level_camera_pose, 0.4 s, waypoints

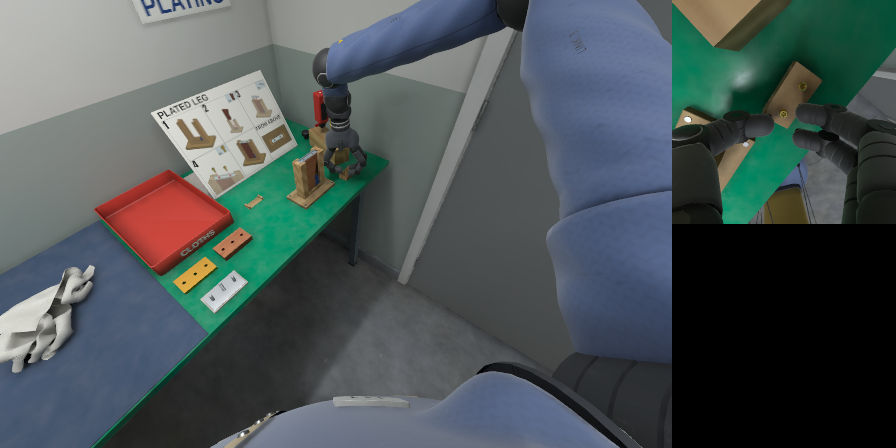R 34 590 753, 12 99 -1, 99 -12 -12, 20, tips 0 -22 158, 15 21 160, -15 20 159. Base. Camera 619, 0 76 65, 100 0 0
R509647438512599499599488488020t500500500i500500500m500500500 B500500500

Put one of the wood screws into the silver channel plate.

R508649438512599500599489488015t500503501i500497500m500497500
